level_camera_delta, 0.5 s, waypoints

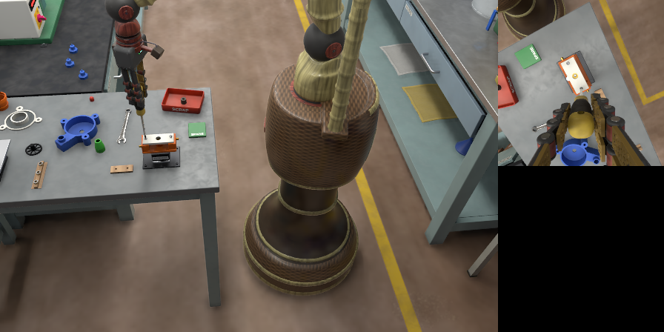R -294 856 1046, -1 100 0, -31 0 -95, 31. Base. Camera 1974, 1 74 67, 100 -2 0

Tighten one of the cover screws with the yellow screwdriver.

R499505497497581500469
